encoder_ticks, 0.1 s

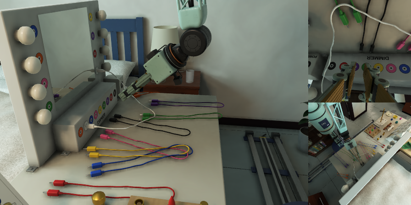R joints -6 64 125 17 -59 4, 852 -6 114, 75 -18 -64, 24 97 0, 21. Torso joints 327. Camera 585 869 479, 17 -90 -41, -98 -17 -2
1985,2773,3474,2245,1379,2088,21,327

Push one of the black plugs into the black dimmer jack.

1986,2775,3471,2241,1381,2088,21,327
